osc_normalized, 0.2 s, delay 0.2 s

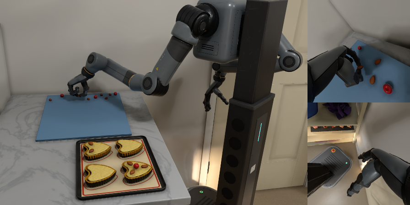R 152 -183 782, -54 4 -84, 83 20 -52, 96, tips 17 -13 122, 29 106 123, 6 107 125, -18 107 121. L 612 379 849, 0 -1 -100, -79 -61 1, 1, tips 17 -32 107, 25 -56 109, 6 -45 66, -13 -41 59. Base. Camera -616 1225 1432, 60 -70 -38, -75 -67 4

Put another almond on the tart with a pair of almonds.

[0.000, 0.000, 0.000, 0.000, 0.000, 0.000, -1.00, 0.000, 0.000, 0.000, 0.000, 0.000, 0.000, 0.000, 0.000, 0.000, 0.000, 0.000, 0.000, -0.242, 0.120, 0.065, 0.002, -0.003, -0.087, 1.00, 0.000, 0.000, 0.000, 0.000, 0.000, 0.000, 0.000, 0.000, 0.000, 0.000, 0.000, 0.000, 0.000, 0.000, 0.000]
